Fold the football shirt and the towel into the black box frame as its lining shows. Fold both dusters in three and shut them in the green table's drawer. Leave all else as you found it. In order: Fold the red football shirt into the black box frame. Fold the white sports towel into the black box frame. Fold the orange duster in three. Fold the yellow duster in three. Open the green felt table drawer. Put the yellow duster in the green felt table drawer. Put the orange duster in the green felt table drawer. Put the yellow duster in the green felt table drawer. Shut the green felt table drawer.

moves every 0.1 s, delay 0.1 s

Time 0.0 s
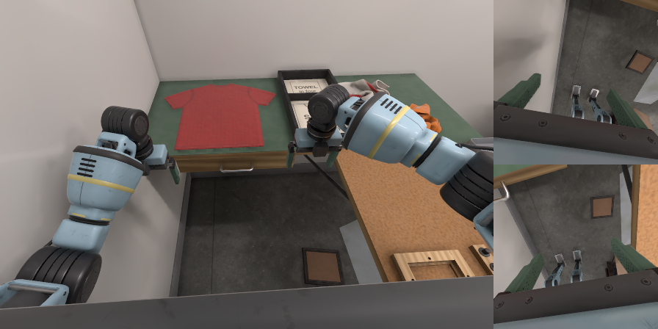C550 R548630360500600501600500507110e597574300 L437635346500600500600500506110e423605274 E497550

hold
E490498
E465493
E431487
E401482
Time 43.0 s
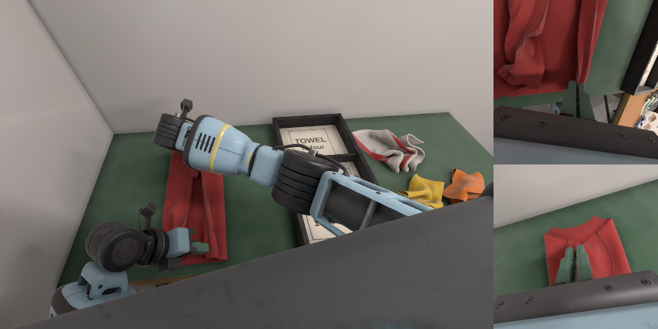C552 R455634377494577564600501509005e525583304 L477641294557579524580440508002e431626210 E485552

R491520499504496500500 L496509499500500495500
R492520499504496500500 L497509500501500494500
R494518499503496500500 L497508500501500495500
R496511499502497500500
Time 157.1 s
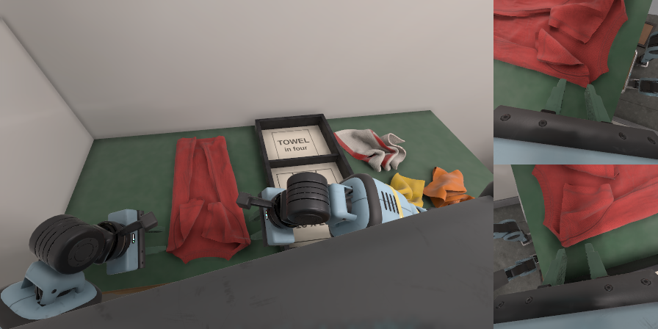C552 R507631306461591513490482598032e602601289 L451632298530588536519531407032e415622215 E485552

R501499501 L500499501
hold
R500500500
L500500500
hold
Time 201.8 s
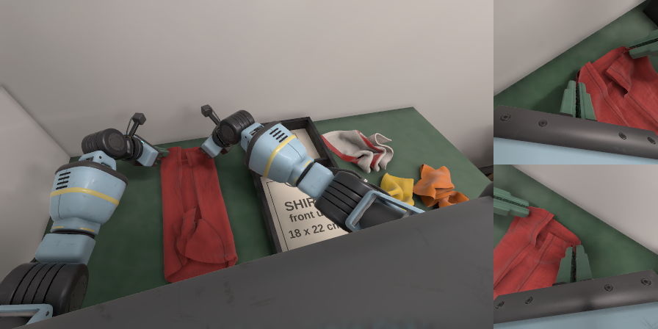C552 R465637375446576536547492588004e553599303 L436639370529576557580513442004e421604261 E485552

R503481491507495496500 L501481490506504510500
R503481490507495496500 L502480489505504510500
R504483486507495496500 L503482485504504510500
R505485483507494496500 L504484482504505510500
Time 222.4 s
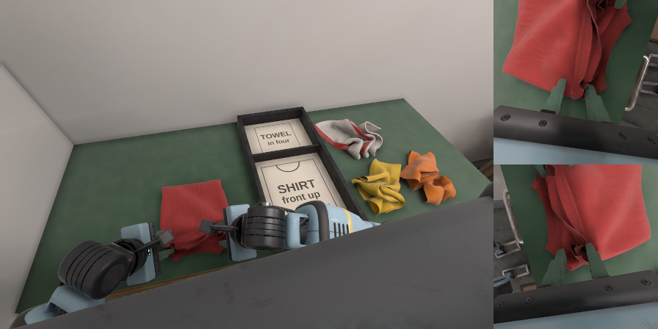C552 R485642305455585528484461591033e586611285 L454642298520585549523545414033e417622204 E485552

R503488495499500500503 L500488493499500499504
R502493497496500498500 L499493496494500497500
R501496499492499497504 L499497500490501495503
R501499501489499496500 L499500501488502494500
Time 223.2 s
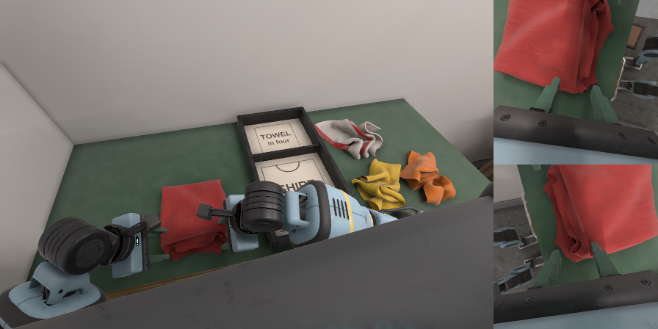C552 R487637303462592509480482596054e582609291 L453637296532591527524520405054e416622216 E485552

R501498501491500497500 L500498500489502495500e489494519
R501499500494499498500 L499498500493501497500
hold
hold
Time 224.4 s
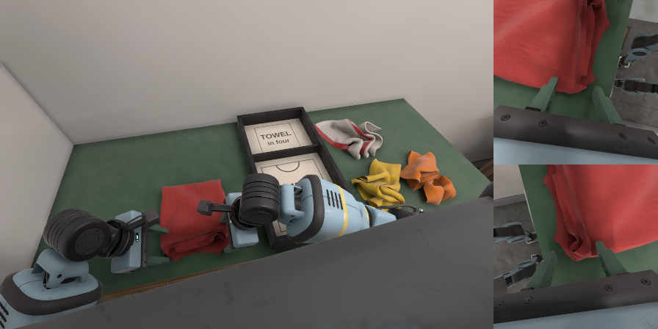C552 R488641303464593505478486597064e582609291 L453641295535591522521515404058e412620215 E485552

R500508501 L500508500
R500514502 L500515500
R500511501 L500511500
L500504500
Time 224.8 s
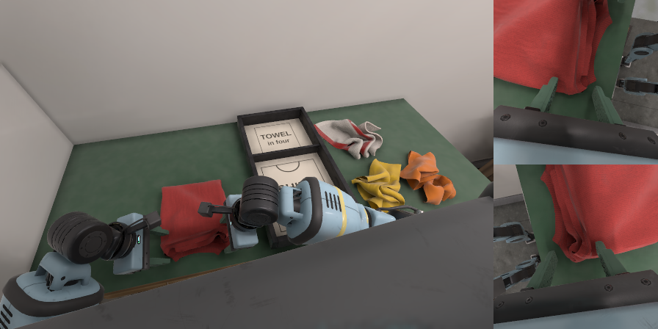C552 R488644304464593505478486597064e583609290 L453645295535591522521515403058e413621214 E485552

hold
hold
hold
R500502500 L500501500
R500503500 L500502500
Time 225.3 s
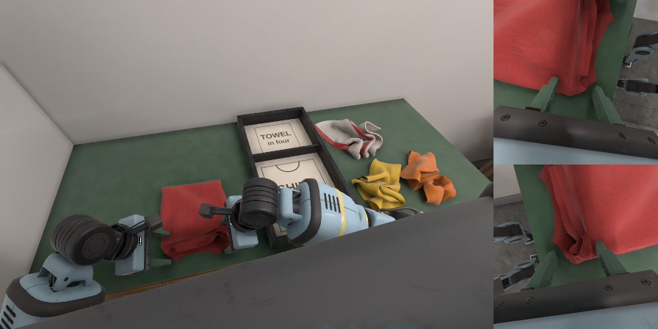C552 R488645304464593505478486597064e583609290 L453645295535591522521515403058e413621214 E485552

R500504500 L500503500
R500504500 L500504500
R500504500 L500504500
R501504500 L500503500
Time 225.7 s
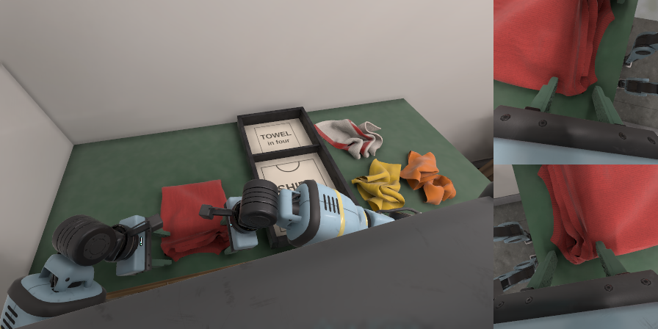C552 R488646304464593505478486597064e583610289 L453646295535591522521515404058e413621213 E485552

R501504500 L500503500
R500504500 L500504500
L500504500
hold
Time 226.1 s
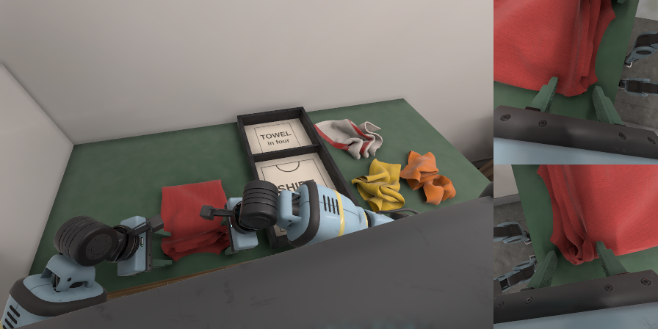C552 R488647304464593505478486597064e583610289 L453647296535591522521515404057e412621213 E485552

hold
hold
R500503500 L500503500
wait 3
R500503500501500500495 L500503500501500500496
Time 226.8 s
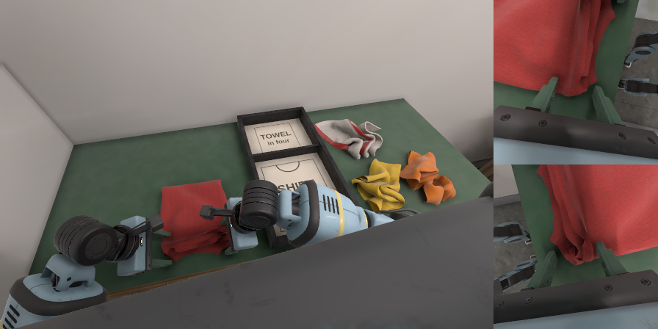C552 R488647304464593505478487597064e583610289 L453647296535591522521515403057e413621213 E485552

hold
R500503501501500500491 L500503502500500500493
R499503503
R499503504500500500494 L499502505501500500495
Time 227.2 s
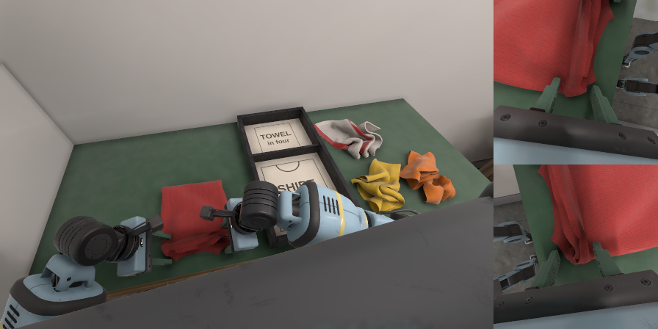C552 R488647304464593505478486597055e583610289 L453647295535591521521514403051e412621214 E485552

L499502505
R499503503500501500495 L499502504502499500494
R499503504 L499502504
R499503502500500500494 L500502503501500500494
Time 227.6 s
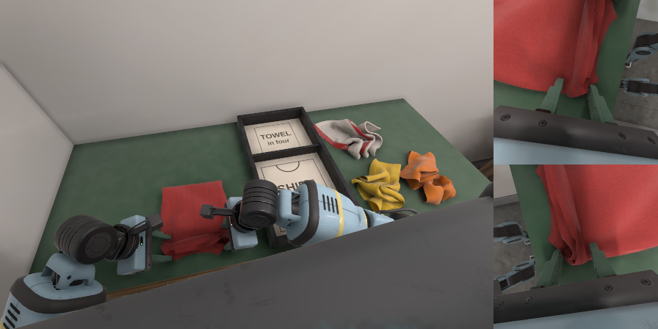C552 R488647305464593505479486597045e583610289 L452647296535591522521515403041e413621214 E485552

R500503503 L500503504
R500503501500500500495 L500502503501500500495
R500503501 L500502504
R500504501499500499494 L500502503500500500495
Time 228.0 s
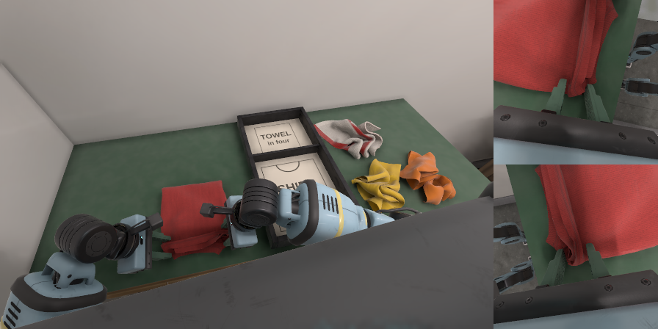C552 R488647306463593506479485597035e583610289 L452648297535591522521515403032e412621214 E485552

L500503504
R500504500499500500494 L500502503501499500495
R500504501 L500503503
R500504500499500499494 L500502502500500500495
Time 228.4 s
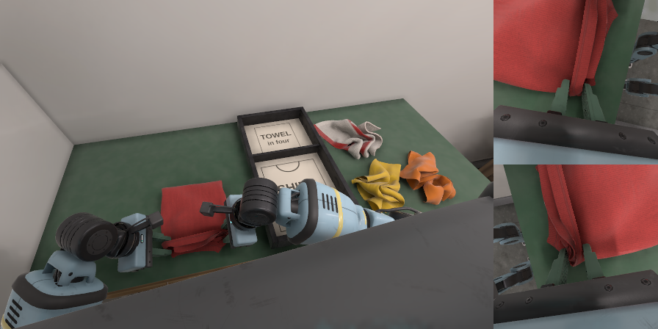C552 R487647307463593507479485597025e583609290 L452648298535591522522515404022e413621215 E485552

R500504500 L500503503
R500504500498500499494 L500503502500500500495
L500503502
R500504500499499499493 L500503501500500500495
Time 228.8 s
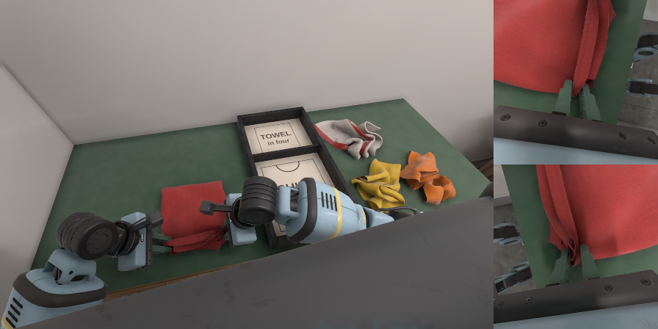C552 R487647307463593506479485597017e582609290 L452648298535591523521516404014e412621215 E485552

L500503501
R500505500499500500493 L500503501499500500496
R500504501 L500503502
R501504501499500499495
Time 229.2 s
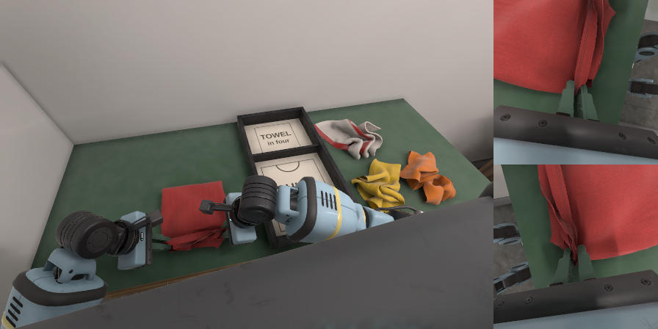C552 R487647308463593506479485597009e582609290 L452648299535591523521516404008e412621216 E485552

R500504501499500499495 L500503501
R500504502 L500503502
hold
hold
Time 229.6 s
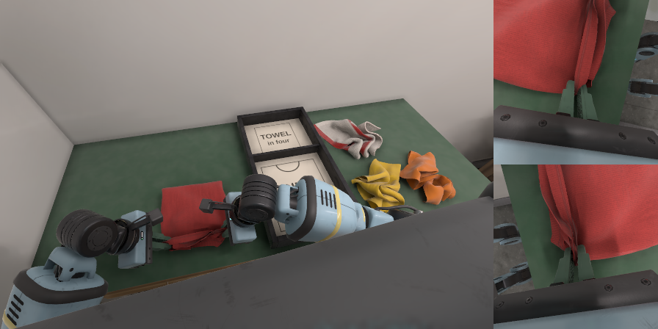C552 R487647308463593506479486597008e582609291 L452648299535591522521515404007e412621216 E485552

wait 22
R500497506503501500500 L500496506504498502500
R500491510506502501500 L500490510507497503500
R500487512507503502500 L500486512509497503500
R499486512507503502500 L499485512509497503500
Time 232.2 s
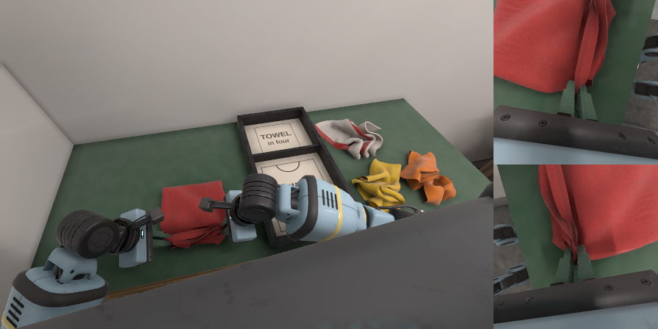C552 R487644310462592511481480596008e583608291 L452645302532590529523522405006e413621216 E485552

R499485511507502502500 L499484511509496503500
R499485511507502503500 L499484511508496503500
R500483513506502502500 L500483513507498503500
R501481515506502501500 L500480515506498504500
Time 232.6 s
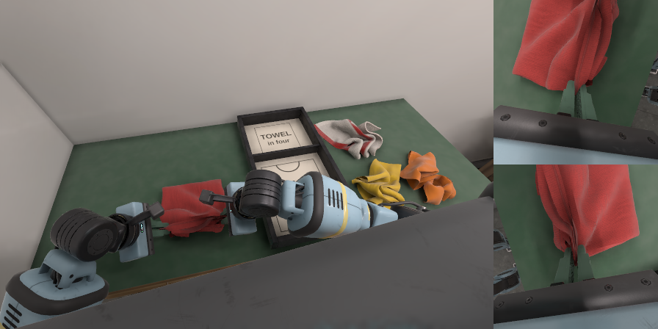C552 R487637315459589522485470594008e583607293 L451638307526587542527535410006e413621218 E485552

R501479516506501500500 L500479516506498504500
R501479516506501500500 L501479516506498504500
R501479516506501500500 L501479516505498504500e506498517
R501479516506502500500 L501479516505498504500e506498518
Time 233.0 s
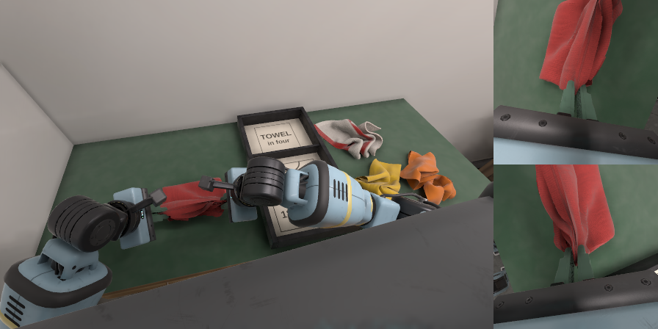C552 R487628322459586530487462591008e582604297 L451628314519584550527545415006e415620225 E485552

R501480516506502500500 L500479516506499504500e504497518
R500480515506501501500 L501479516506499504500e503496518
R501479515506501501500 L501478516505498504500
R502479516506501500500 L501478516505498504500
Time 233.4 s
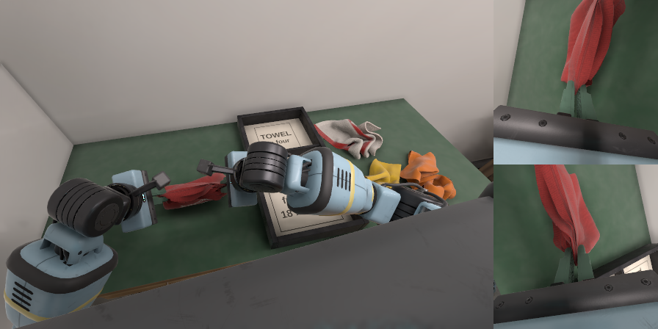C552 R487619329459583539489454588008e582600300 L452618321513581558526554420006e416618234 E485552

R504478516505501500500 L503477515505499503500
R505475515504501500500 L505475515504499501500
R507474514503501500500 L507475514503500500500
R507474514503501500500 L507474514502500500500
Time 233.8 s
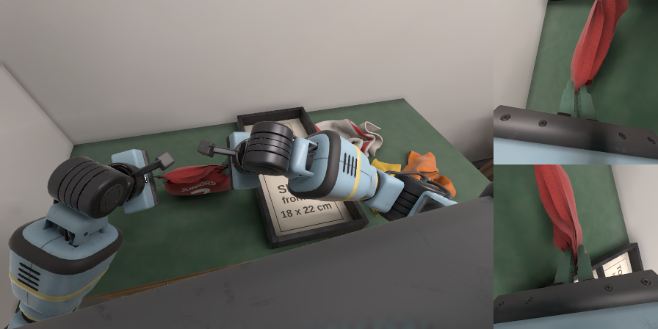C552 R489610335460580544490448585008e581597304 L453609327510578562525559423006e417615241 E485552

R507474514504501500500 L506474514502500500500
R507474515504501500500 L507474514503500500500
R507474515504500500500 L507474514503499500500
R507474515504500501500 L507474514503499500500
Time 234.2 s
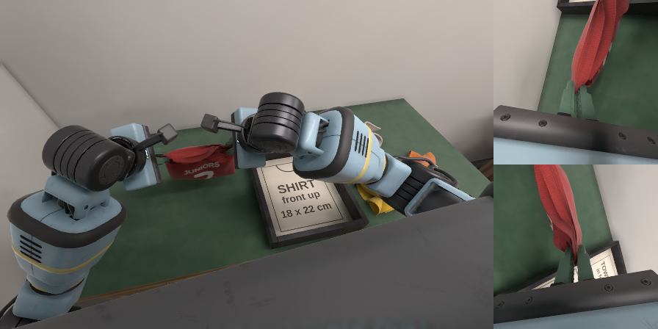C552 R492597342460578549491444582008e582590309 L456597334510575566525562426006e421609254 E485552

R507474514503501501500 L506474515503500501500e510487521
R506476513503501500500 L506476514503500501500
R503485508 L504485508502500500500
R501496503 L501496502
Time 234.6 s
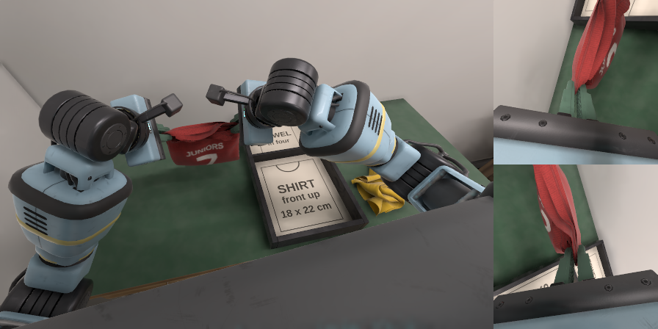C552 R495586348460575553492440579008e582585312 L459586340509572569525565429006e424604261 E485552

hold
hold
hold
L500500500
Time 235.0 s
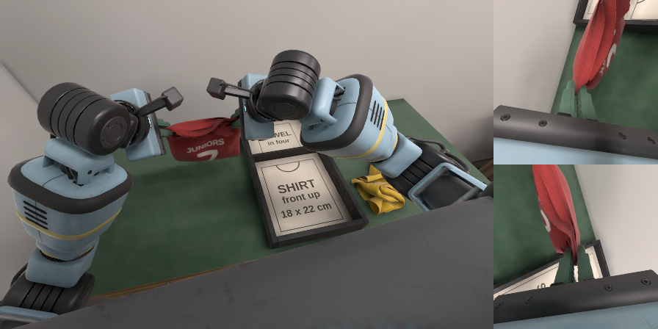C552 R495586348460575553492440579008e582585312 L459586340509572569525565429006e424604262 E485552

hold
hold
hold
hold
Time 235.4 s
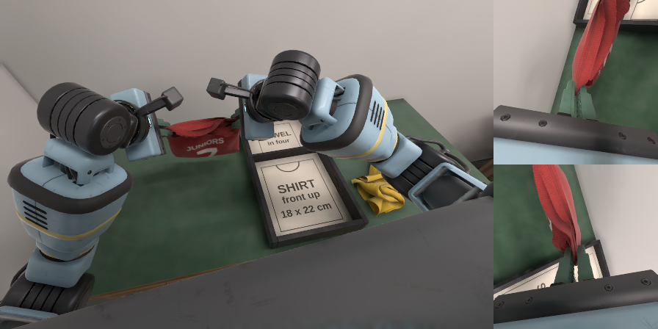C552 R495586348460575553492440579008e582585312 L459586340509572569525565429006e424604262 E485552

hold
hold
hold
hold
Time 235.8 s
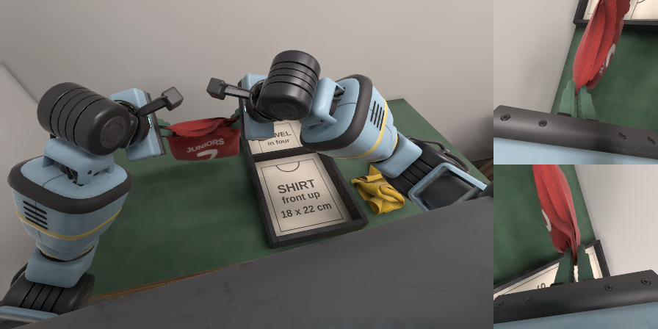C552 R495586348460575553492440579008e582585312 L459586340509572569525565429006e424604262 E485552

hold
hold
hold
hold
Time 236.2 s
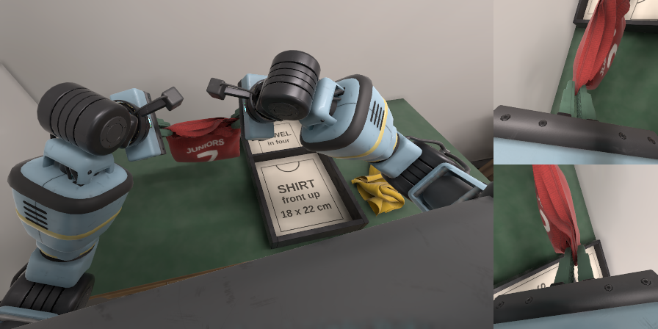C552 R495586348460575553492440579008e582585312 L459586340509572569525565429006e424604261 E485552

hold
hold
hold
hold
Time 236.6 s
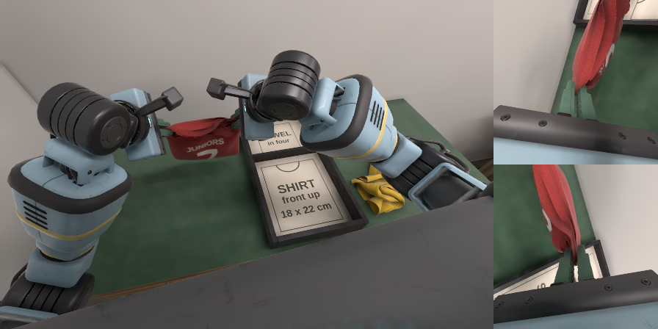C552 R495586348460575553492440579008e582585312 L459586340509572569525565429006e424604261 E485552

hold
hold
hold
hold
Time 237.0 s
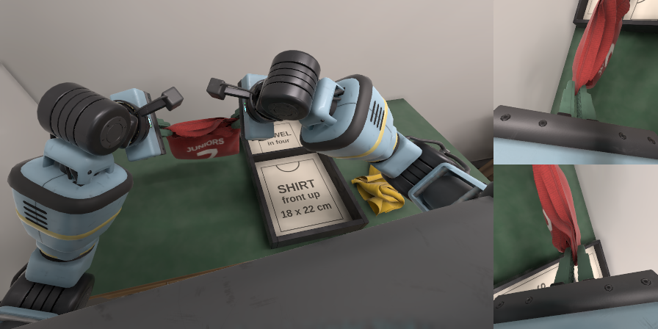C552 R495586348460575553492440579008e582585312 L459586340509572569525565429006e424604261 E485552

hold
hold
hold
hold
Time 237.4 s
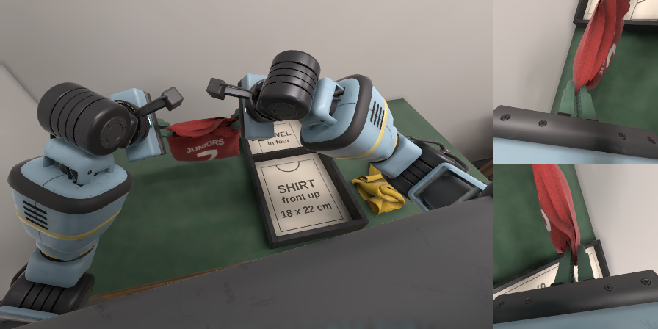C552 R495586348460575553492440579008e582585312 L459586340509572569525565429006e424604261 E485552

hold
hold
hold
hold
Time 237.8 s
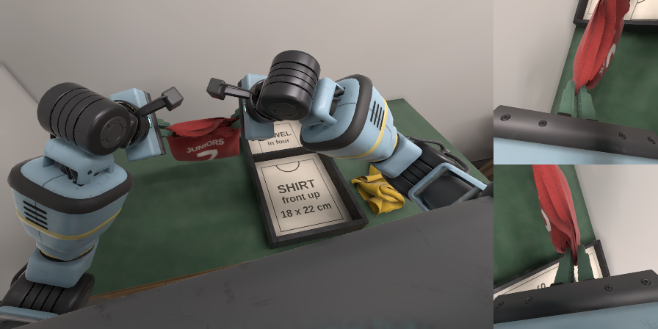C552 R495586348460575553492440579008e582585312 L459586340509572569525565429006e424604261 E485552

hold
hold
hold
hold
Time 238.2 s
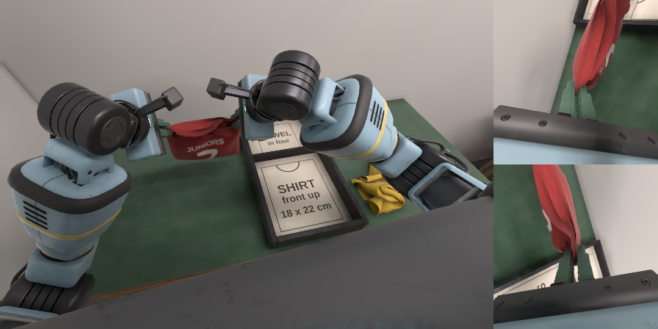C552 R495586348460575553492440579008e582585312 L459586340509572569525565429006e424604261 E485552

hold
hold
hold
hold
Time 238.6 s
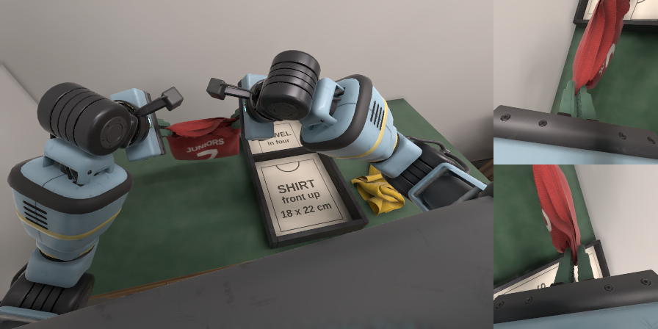C552 R495586348460575553492440579008e582585312 L459586340509572569525565429006e424604261 E485552

hold
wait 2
B500500496
B501500484
B502500467
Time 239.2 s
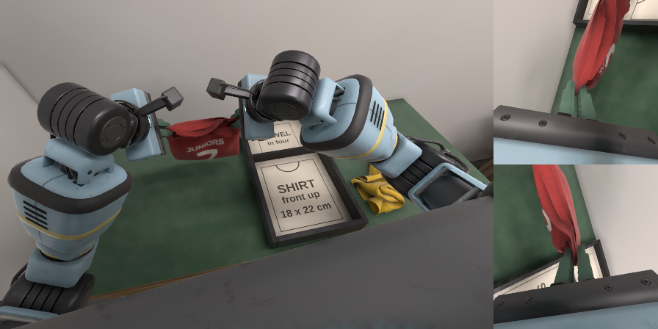C552 R495586348460575553492440579008e583585311 L459586340509572569525565429006e424604262 E485552

B503500452
B503500441
B503500435
B503500433
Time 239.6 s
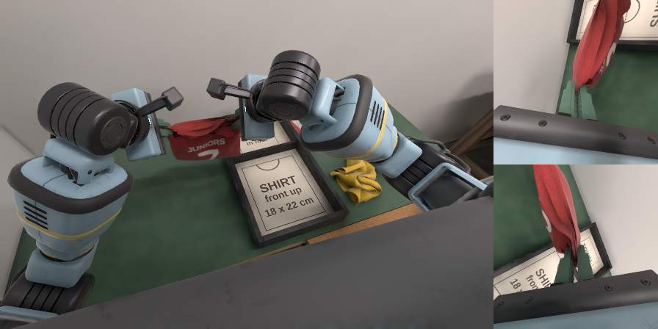C552 R495586348460575553492440579008e585585310 L459586340509572569525565429006e425604264 E485552

B503501437
B502501447
B502500460
B501500477
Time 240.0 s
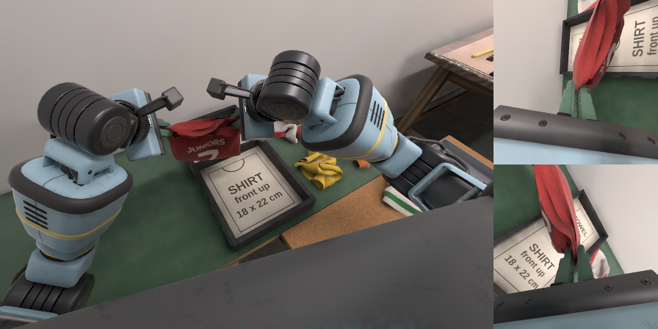C552 R495586348460575553492440579008e582585312 L459586340509572569525565429006e424604261 E485552

hold
hold
hold
hold
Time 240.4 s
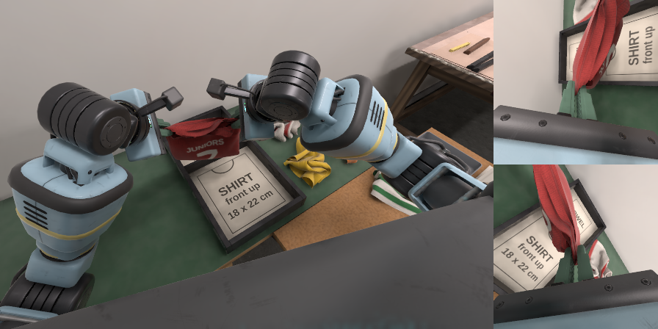C552 R495586348460575553492440579008e582585312 L459586340509572569525565429006e424604262 E485552

hold
hold
hold
hold
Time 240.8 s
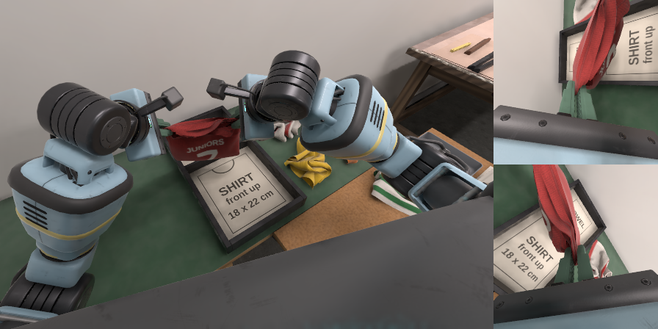C552 R495586348460575553492440579008e582585312 L459586340509572569525565429006e424604261 E485552

R509501497499497499500 L510501493498498496500
R517502494498493498500 L521502486496496492500
R521502493498492499500 L526502483495496491500
R521502493498492499500 L525502484494496491500
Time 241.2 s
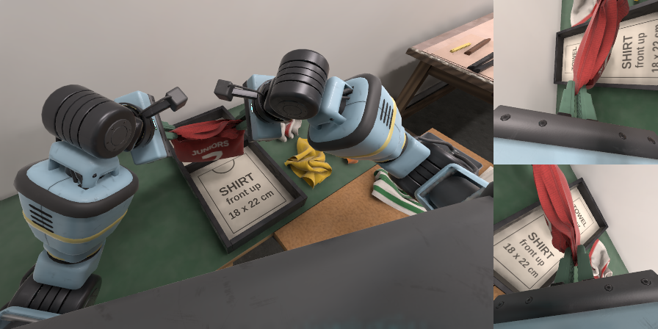C552 R499586346458577549486441580008e589585310 L465586336512574567533560427006e430606261 E485552

R520502493498492498500 L524503484494496491500
R520502493498492498500 L524502484495496491500
R520502493498492498500 L524502484495496491500
R521502493498492498500 L525503483494496491500
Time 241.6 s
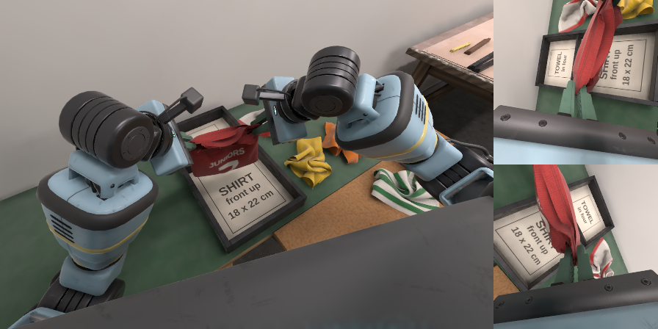C552 R508588343455579541474444579008e600583307 L475587329519577561545549425006e440608260 E485552

R520502493498492498500 L524503484494496491500e517504496
R520502493498492498500 L524503484495496491500e510502497
R520502493498492498500 L524502484495496491500e506501498
R519504493497492498500 L523503484494496491500e504501498
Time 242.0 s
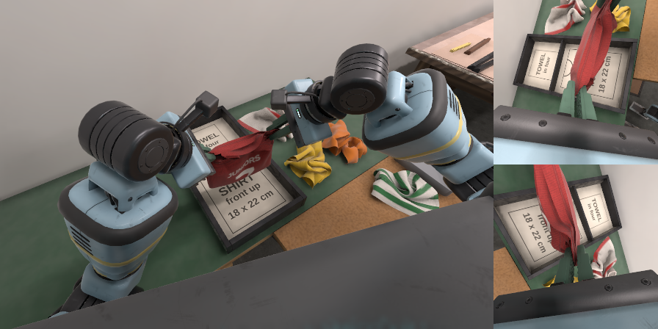C552 R517588340453581534463447577008e610580302 L486588322526578556555536425006e445610259 E485552

R516511490497495497500 L518511484494498494500e497504495
R512517488497498497500 L512518485495500497500e490507492
R506513491 L505513491497501498500e491505494
R501504496499500499500 L501504497
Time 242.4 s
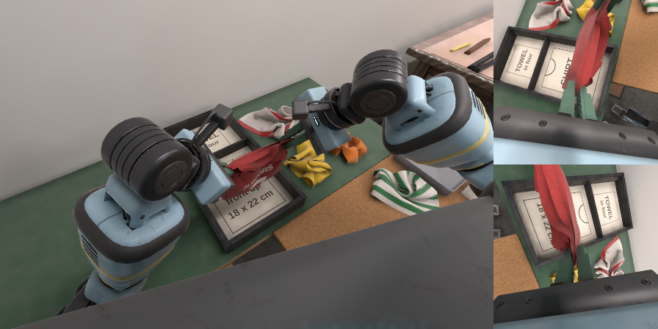C552 R523593336454584527457452576008e615580298 L493594316531580551560525424006e442612256 E485552

R500500500
hold
hold
L500500500
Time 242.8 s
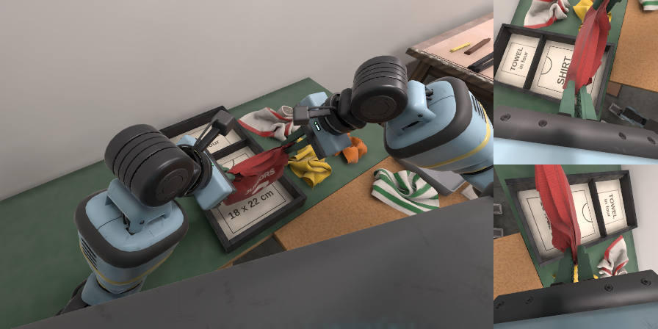C552 R524594336454585527457453577008e615579298 L493594316531580550560525424006e442612256 E485552

hold
hold
hold
hold
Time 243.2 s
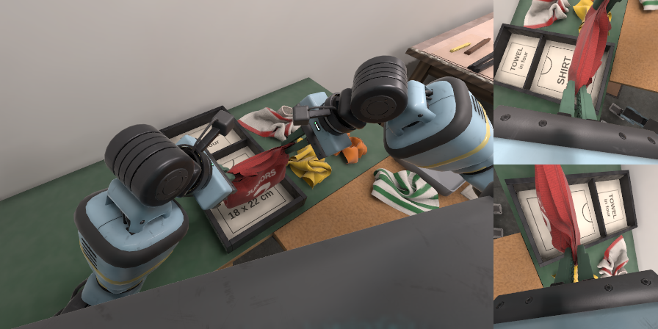C552 R524594336454585527457453577008e615579298 L493594316531580550559525424006e442612256 E485552

hold
hold
hold
hold
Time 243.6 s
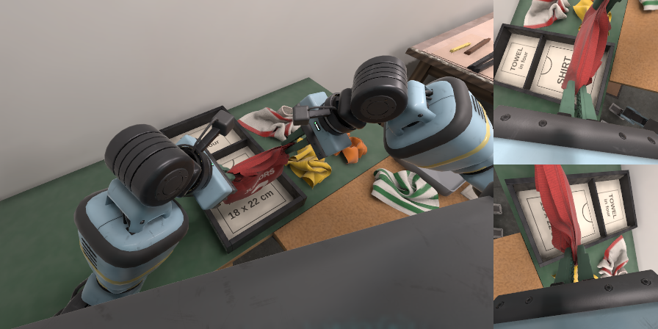C552 R524594336454585527457453577008e615579298 L493594316531580550559525424006e442612256 E485552

hold
hold
hold
hold
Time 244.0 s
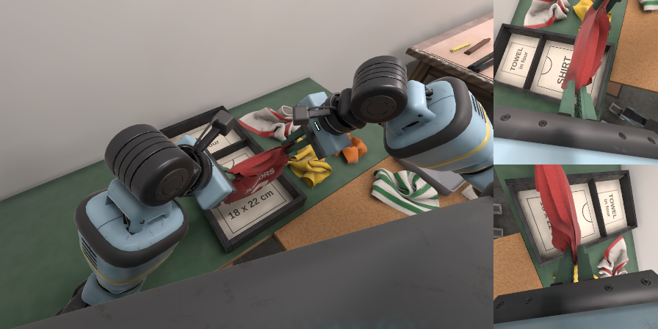C552 R524594336454585527457453577008e615579298 L493594316531580550559525424006e442612256 E485552

hold
hold
hold
R505506493498499499500 L505505493498501499500
